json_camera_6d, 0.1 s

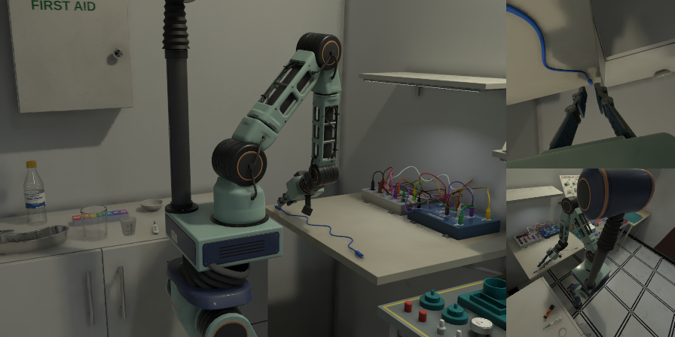R 109 110 1771, -33 34 88, -92 11 -39, 21. Base. Camera 555, 0 -97 -23
{"arm": {"position": [0.109, 0.110, 1.771], "rotation": [0.226, 0.933, -0.279, -0.916, 0.106, -0.388], "gripper": 0.021}, "base": [0.000, 0.000, 0.000]}

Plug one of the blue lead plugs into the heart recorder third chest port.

{"arm": {"position": [0.107, 0.110, 1.775], "rotation": [0.228, 0.932, -0.280, -0.915, 0.106, -0.389], "gripper": 0.021}, "base": [0.000, 0.000, 0.000]}
